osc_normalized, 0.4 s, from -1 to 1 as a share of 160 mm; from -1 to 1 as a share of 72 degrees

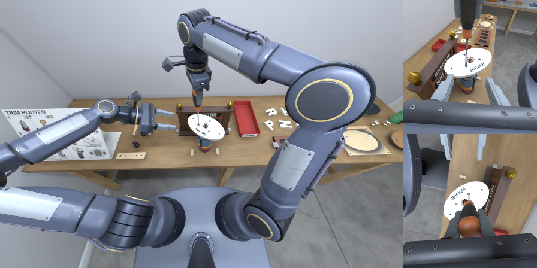R 443 -10 373, 0 0 -100, 96 28 0, 29. L 407 102 289, 16 -87 -47, -98 -18 -1, 60. Base. Head -3 56. Camera 43 -2 728, 55 -3 -83, -6 -100 0

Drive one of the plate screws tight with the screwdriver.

[-0.008, 0.013, 0.008, 0.001, -0.007, 0.589, 1.00, -0.003, 0.001, 0.000, 0.000, 0.000, 0.000, -0.10, 0.000, 0.000, 0.000, 0.000, 0.000]
